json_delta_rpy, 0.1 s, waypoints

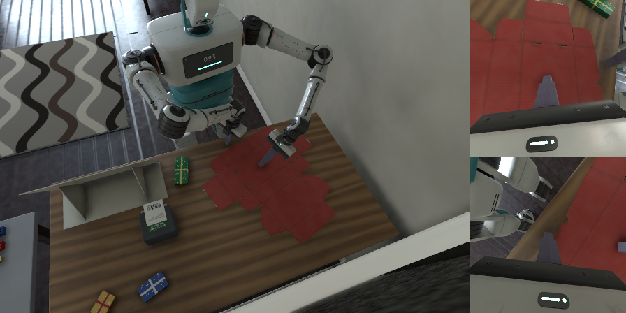R 265 19 33, -13 -4 -99, 92 37 -14, 0. L 441 100 21, -6 -55 -83, -94 -24 23, 0. Base. Camera 876 -334 1042, -44 29 -85, 50 87 3

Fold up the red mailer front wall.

{"right": {"position": {"x": 21.8, "y": -10.3, "z": 0.0}, "rotation": {"roll": -0.3, "pitch": 0.1, "yaw": 0.3}}, "left": {"position": {"x": 5.5, "y": -9.3, "z": 14.0}, "rotation": {"roll": 0.4, "pitch": 0.1, "yaw": 0.0}}, "base": {"forward": -0.5, "left": 0.0, "turn_left": 0.0}}
